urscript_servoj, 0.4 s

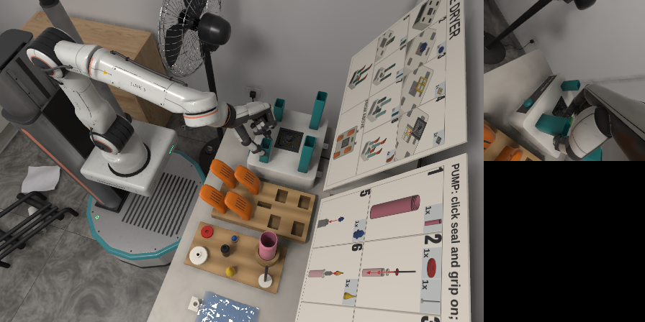R joints 4 -8 111 -123 -61 74, 597 62 125, 58 -15 -80, 8 99 -13, 21, tips 21 38 176, 21 96 178, 9 64 89, -15 61 79, -31 59 72. Torso joints 280. Base. Camera 731 -470 979, -19 46 -87, 95 30 -4
servoj([0.0777, -0.1426, 1.9308, -2.1492, -1.0671, 1.2890])
rq_move(216)
set_thumb([0.021, 0.038, 0.176])
set_index([0.021, 0.096, 0.178])
set_middle([0.009, 0.064, 0.089])
set_ring([-0.015, 0.061, 0.079])
set_little([-0.031, 0.059, 0.072])
set_torso([0.280])
set_base([0.000, 0.000, 0.0000])

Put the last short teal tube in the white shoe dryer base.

servoj([0.0748, -0.1360, 1.9509, -2.1452, -1.0397, 1.2606])
rq_move(245)
set_thumb([0.023, 0.061, 0.170])
set_index([0.025, 0.071, 0.171])
set_little([-0.030, 0.059, 0.073])
set_base([0.000, 0.000, 0.0001])
